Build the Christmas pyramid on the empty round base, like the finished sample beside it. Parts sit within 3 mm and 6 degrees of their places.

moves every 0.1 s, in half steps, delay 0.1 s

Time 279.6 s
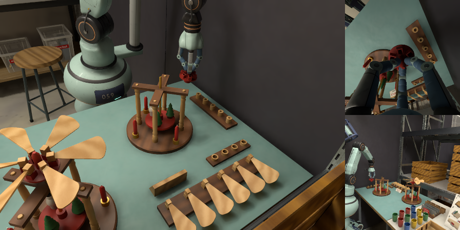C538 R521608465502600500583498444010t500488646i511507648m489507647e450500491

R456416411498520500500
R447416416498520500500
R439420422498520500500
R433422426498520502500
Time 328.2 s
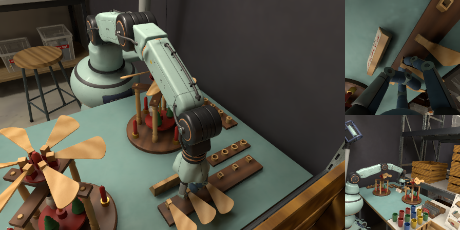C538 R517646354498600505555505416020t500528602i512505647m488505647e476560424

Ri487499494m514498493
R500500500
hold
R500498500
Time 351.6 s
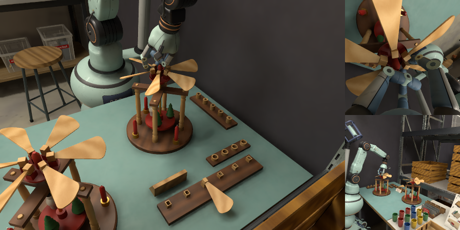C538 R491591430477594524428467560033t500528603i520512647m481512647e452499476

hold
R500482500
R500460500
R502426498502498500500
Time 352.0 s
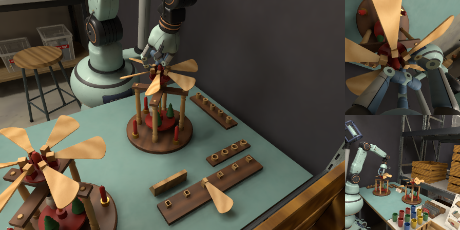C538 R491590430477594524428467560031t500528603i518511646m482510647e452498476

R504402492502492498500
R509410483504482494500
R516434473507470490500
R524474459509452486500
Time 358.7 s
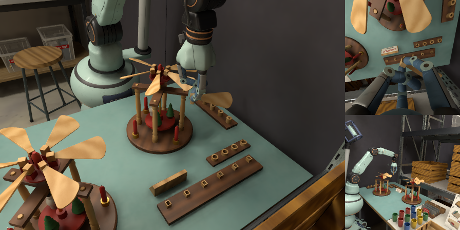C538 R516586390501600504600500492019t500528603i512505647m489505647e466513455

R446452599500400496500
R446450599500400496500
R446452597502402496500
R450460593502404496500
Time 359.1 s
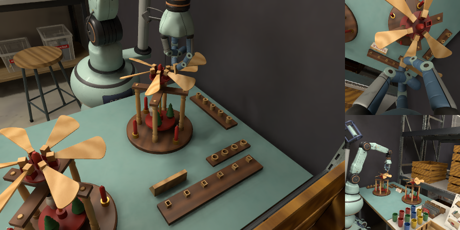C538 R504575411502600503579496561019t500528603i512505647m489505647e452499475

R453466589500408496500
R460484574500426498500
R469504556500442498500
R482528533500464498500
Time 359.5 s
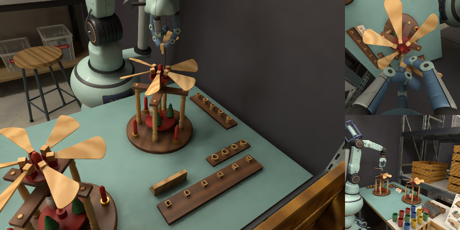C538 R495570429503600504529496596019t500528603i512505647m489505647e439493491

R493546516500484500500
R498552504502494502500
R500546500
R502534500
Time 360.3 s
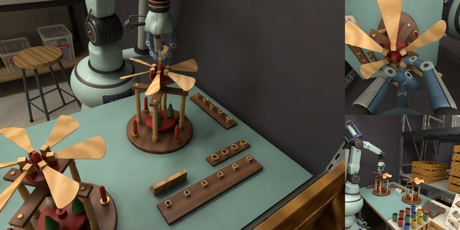C538 R494584432502600504517495598019t500528603i511505647m489505647e438493492

hold
hold
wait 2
R502500500500502504500
R502500498499504510500
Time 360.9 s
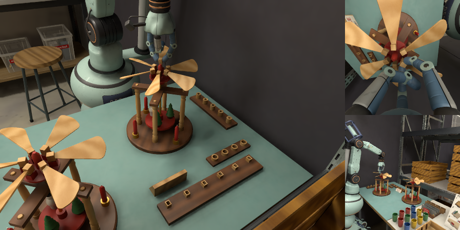C538 R494584432502600504517495598019t500528603i511505647m489505647e438493492

R504502498
R504504500
R502506502
R502508502
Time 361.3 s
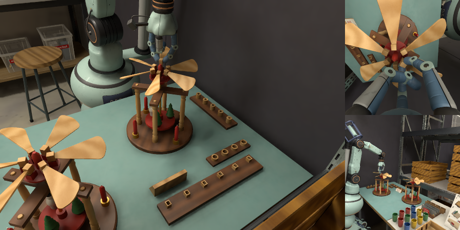C538 R495584432498600504519496598019t500528603i511505647m489505647e439494491

R502506502
R500504500
hold
hold
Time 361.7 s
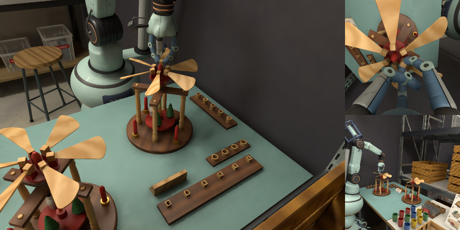C538 R495586433498600504519496598019t500528603i511505647m489505647e440494490

hold
hold
hold
R500502500500502502500
R502508500
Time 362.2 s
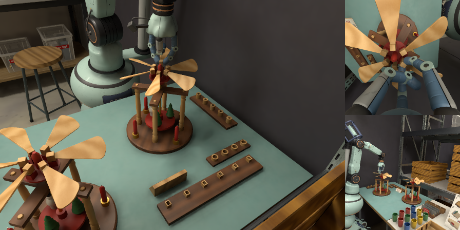C538 R495586433498600504519496598019t500528603i511505647m489505647e440494490

R504512500500502502500
R504512500500504504500
R502510500500504504500
R500506500
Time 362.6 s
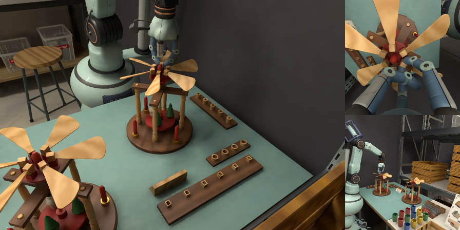C538 R495588433496600504522497598019t500528603i511505647m489505647e441494489

hold
hold
R500500500
Rt500500498i506504500m494503500
Ri509505499m491505499
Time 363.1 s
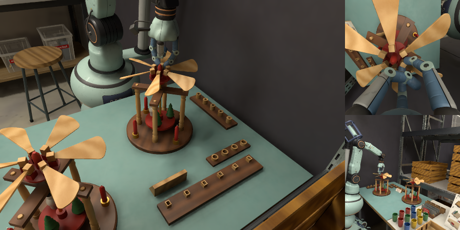C538 R495589433495600504522497597019t500528603i511505647m489505647e441494488

hold
Ri509505499m491505499
Rt500500501i502502500m498502500
Rt500500502i499501501m501500501
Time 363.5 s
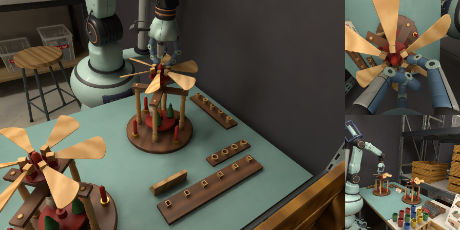C538 R495589433495600504522497597032t500528601i520509646m481510646e441494488

Ri497500501
hold
hold
Rm501500500
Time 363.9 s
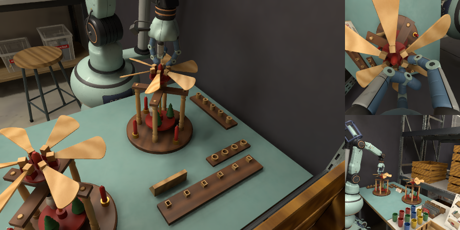C538 R495589433495600504522497597031t500528603i519511647m481510647e441494488

hold
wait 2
R500488500
R500472500
R500450500
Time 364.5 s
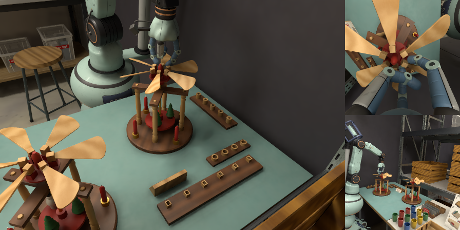C538 R495588433495600504522497597031t500528603i518510647m482510647e441494489

R500436502
R500444500
R500464500
R500482500
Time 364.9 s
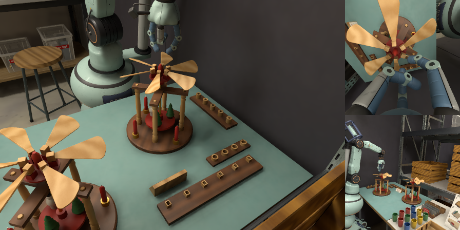C538 R495576433496600504522497597031t500528603i518510647m482510647e439493491

hold
hold
hold
R493496510t500472534i504503500m496503500
R484490525498500500500t500441543i514509500m485509500
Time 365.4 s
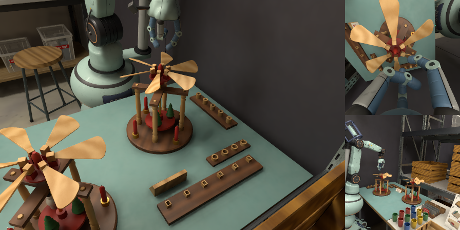C538 R495574433495600504522497597031t500528603i518510647m482510647e438493492

R471482546t500432537i524514500m475514500
R460474564498500498500t500438517i532518500m468518500
R451470577498500496500t500447503i535520499m466520499
R447470581498500496500t500458501i531518499m470517500
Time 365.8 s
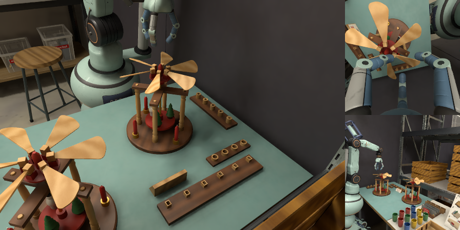C538 R490570442496600502522498597068t500462646i538522648m461522647e430493500

R452472573498500498500i522512498m478513499
R460476562498500498500i511506499
R469480550t500495499
R476484539i501501500
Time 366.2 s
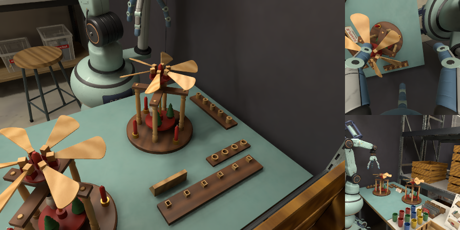C538 R479564458499600500522500598142t500421647i570540646m430541647e412495512

R484490525500500500500
R489492517
R493496512
R496498508
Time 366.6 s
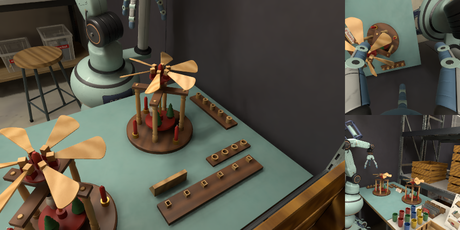C538 R475561464499600499522501598142t500418647i571541646m428541647e405498515

hold
hold
hold
hold
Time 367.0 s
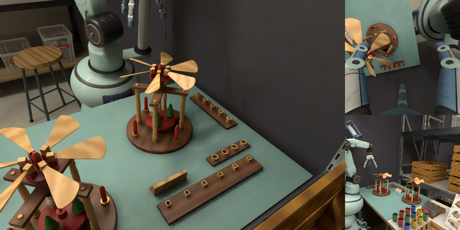C538 R475561465499600500522500598142t500418647i571541646m428541647e404498516

hold
hold
hold
hold
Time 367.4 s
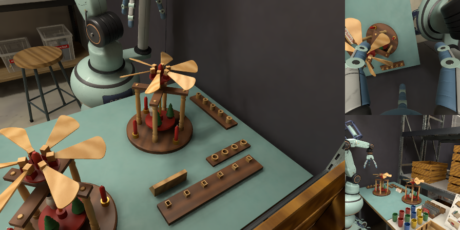C538 R475561465499600500522500598142t500418647i571541646m428541647e404498516

hold
hold
hold
hold
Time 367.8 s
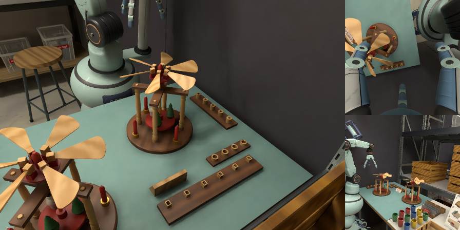C538 R475561465499600500522500598142t500418647i571541646m428541647e404498516

done
